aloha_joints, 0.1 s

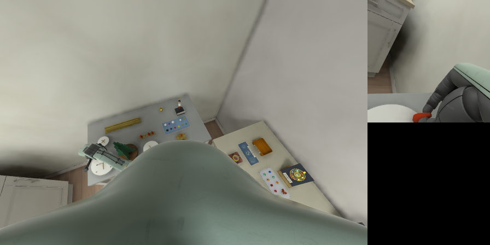R joints -66 22 67 5 -46 -6, 317 630 858, 1 11 -99, 34 94 11, 0, tips 19 43 148, 22 69 150, 8 54 77, -13 51 68. Torso joints 765. Base. Camera 96 0 1728, 49 0 -87, -1 -100 0
[-1.160, 0.383, 1.169, 0.088, -0.804, -0.096, 0.00, 0.019, 0.043, 0.148, 0.022, 0.069, 0.150, 0.008, 0.054, 0.077, -0.013, 0.051, 0.068, 0.765, 0.000, 0.000, 0.000]

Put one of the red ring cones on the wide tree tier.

[-1.162, 0.385, 1.169, 0.074, -0.810, -0.092, 0.00, 0.020, 0.052, 0.145, 0.022, 0.061, 0.147, 0.008, 0.054, 0.076, -0.013, 0.051, 0.068, 0.765, 0.000, 0.000, 0.000]
